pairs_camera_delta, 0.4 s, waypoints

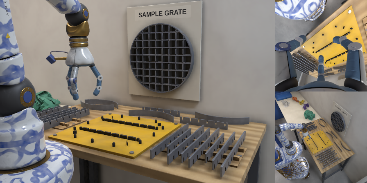R -184 4 897, 3 99 17, 17 -17 97, 79, tips 0 -53 147, 39 22 147, -39 22 147. Base. Camera 354, -2 -98 -18

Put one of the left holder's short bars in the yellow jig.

position x=-70 y=+8 z=+94 rotation rx=+1.4 ry=+26.8 rz=+5.4 grip=-34 thumb thumb_x=+0 thumb_y=+17 thumb_z=+0 index index_x=-18 index_y=-9 index_z=+0 middle middle_x=+17 middle_y=-10 middle_z=+0 | base forward=+0 left=+0 turn_left=-0.1
